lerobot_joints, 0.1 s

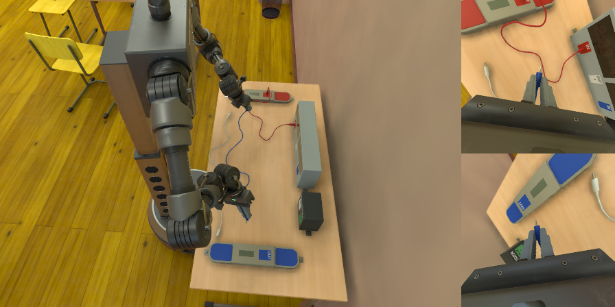R joints 10 64 -79 128 38 -84 -13, 296 -417 153, 34 -36 -87, -75 44 -48, 10. L joints 18 28 -70 121 -15 -101 -52, 362 148 157, 46 17 -87, 65 -74 20, 10. Torso joints 927. Base. Camera 197 -904 1248, 4 58 -81, 100 -7 0
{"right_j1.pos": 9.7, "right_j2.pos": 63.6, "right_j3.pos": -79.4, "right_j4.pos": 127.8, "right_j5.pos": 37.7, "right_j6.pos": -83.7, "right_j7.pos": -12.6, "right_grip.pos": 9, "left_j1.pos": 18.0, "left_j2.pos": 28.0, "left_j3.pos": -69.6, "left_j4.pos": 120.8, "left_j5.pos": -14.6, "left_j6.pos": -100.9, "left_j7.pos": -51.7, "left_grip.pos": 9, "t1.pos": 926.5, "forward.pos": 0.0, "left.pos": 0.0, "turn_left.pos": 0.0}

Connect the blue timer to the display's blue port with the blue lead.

{"right_j1.pos": 13.8, "right_j2.pos": 65.5, "right_j3.pos": -84.3, "right_j4.pos": 128.1, "right_j5.pos": 33.7, "right_j6.pos": -81.5, "right_j7.pos": -4.9, "right_grip.pos": 0, "left_j1.pos": 18.6, "left_j2.pos": 27.5, "left_j3.pos": -69.9, "left_j4.pos": 120.8, "left_j5.pos": -15.0, "left_j6.pos": -100.0, "left_j7.pos": -52.3, "left_grip.pos": 0, "t1.pos": 926.3, "forward.pos": 0.1, "left.pos": 0.0, "turn_left.pos": 0.0}
